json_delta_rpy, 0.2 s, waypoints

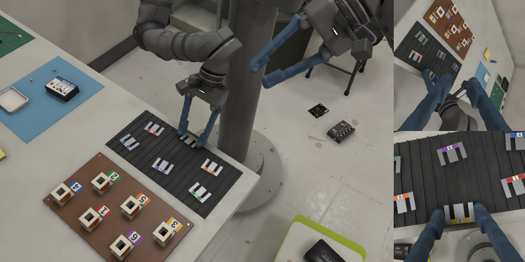R 444 47 20, 43 -6 -90, -13 -99 0, 47. L 433 200 308, 49 -57 -66, 19 -66 72, 25. Camera 911 340 748, -53 -31 -79, -52 86 0

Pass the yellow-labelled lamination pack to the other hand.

{"right": {"position": {"x": 0.0, "y": 0.0, "z": 3.0}, "grip": 0.36}, "left": {"position": {"x": 0.0, "y": -0.1, "z": 0.0}}}
